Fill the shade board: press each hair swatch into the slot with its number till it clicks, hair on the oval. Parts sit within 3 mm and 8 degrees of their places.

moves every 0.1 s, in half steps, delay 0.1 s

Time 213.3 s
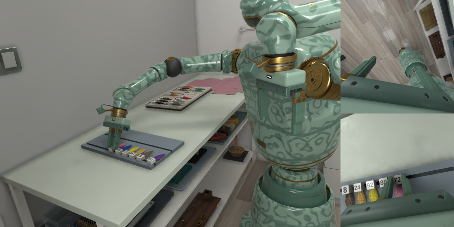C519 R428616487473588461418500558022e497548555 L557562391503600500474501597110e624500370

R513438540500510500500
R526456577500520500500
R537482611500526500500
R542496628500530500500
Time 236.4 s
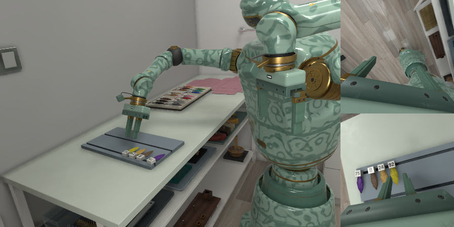C519 R449607485472588462420500559029e500540566 L557562391503600500474501597110e624500370

R498498480
hold
R500498500
hold
R500500500
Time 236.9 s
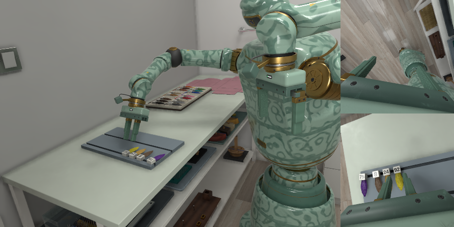C519 R448607482473588461418500558029e499540564 L557562391503600500474501597110e624500370

hold
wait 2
R495504491
R486510483
R479522473
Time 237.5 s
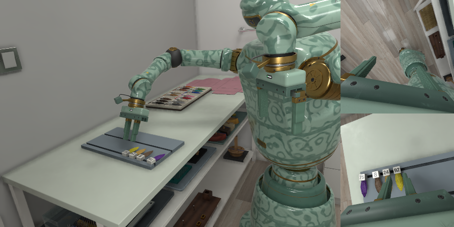C519 R447608481473588461418500558029e499541562 L557562391503600500474501597110e624500370

R478530471
R486532480
R495530491499500501500
R499526499
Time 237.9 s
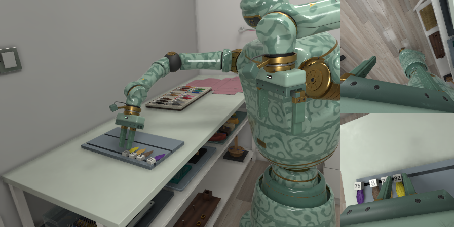C519 R444614476473588461418500558029e497546556 L557562391503600500474501597110e624500370

R501520501
R500510500
hold
hold
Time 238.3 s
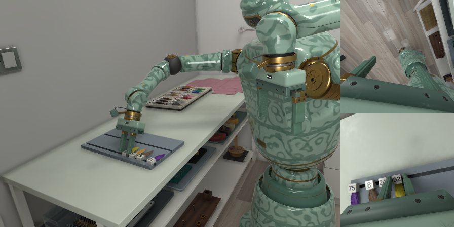C519 R444618476472588461418500558029e497548556 L557562391503600500474501597110e624500370

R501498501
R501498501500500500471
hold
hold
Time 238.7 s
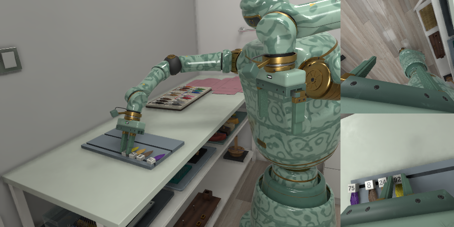C519 R444618476472588461418500558022e497548556 L557562391503600500474501597110e624500370

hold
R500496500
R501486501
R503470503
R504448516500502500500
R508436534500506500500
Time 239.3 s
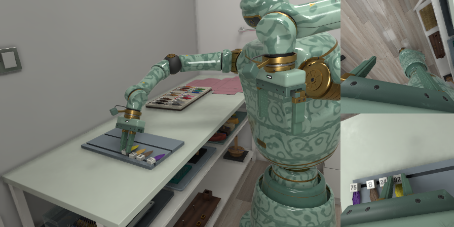C519 R444614477472588461418500558022e498544558 L557562391503600500474501597110e624500370

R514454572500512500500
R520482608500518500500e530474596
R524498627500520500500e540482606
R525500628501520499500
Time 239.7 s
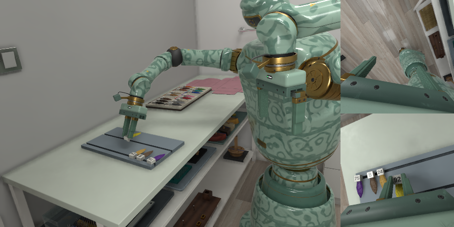C519 R447606494468587463425500566022e503538576 L557562391503600500474501597110e624500370

R525498628500520497500
R526498629500522497500
R526500629501522499500
R528500628501522499500
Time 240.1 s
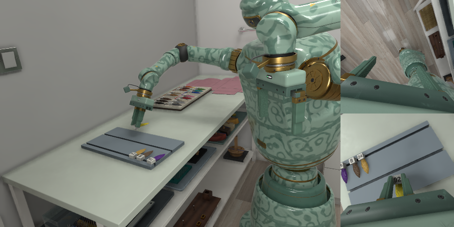C519 R452605521463587469436500577022e516539597 L557562391503600500474501597110e624500370

R529500627500522500500
R534500628500522500500
R535500627501522499500
R536500625501522499500
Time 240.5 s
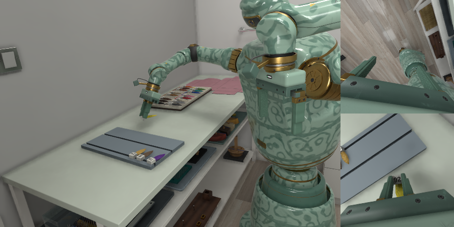C519 R458605548458587475449500586022e535545613 L557562391503600500474501597110e624500370

R538500624500522500500
R539500625500522500500
R542498626500522497500
R544498624501522499500e594546518
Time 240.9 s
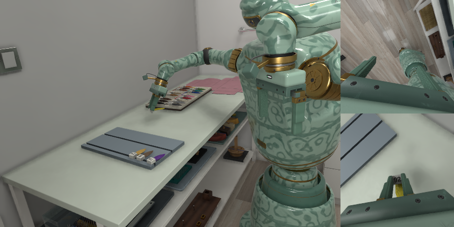C519 R466604574455587482463500593022e556553621 L557562391503600500474501597110e624500370

R545500623500522500500
R548500620500522500500
R551500623501524499500
R552498622501524499500e571526496
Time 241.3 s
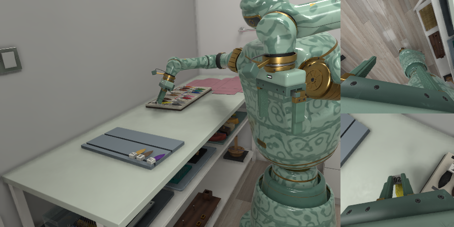C519 R476604600453587489478500598022e574561623 L557562391503600500474501597110e624500370

R554498620501524499500
R556500620500524500500
R558500619500524500500
R561498619500524500500e548510490
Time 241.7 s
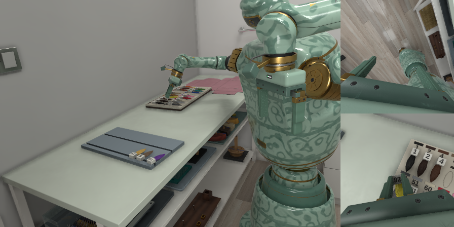C519 R487604625452587497496501600022e587564621 L557562391503600500474501597110e624500370

R564498616501522499500e538508491
R565498615501522499500e534502492
R566498613501524499500e527498494
R568498612500524500500
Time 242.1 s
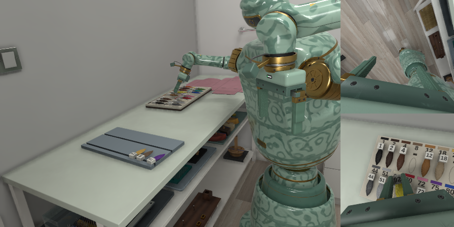C519 R501603649452588506512500599022e594565619 L557562391503600500474501597110e624500370

R571498609500524500500
R574500609501524499500
R575498608501524499500e503494500
R578498608503524500500e497494503
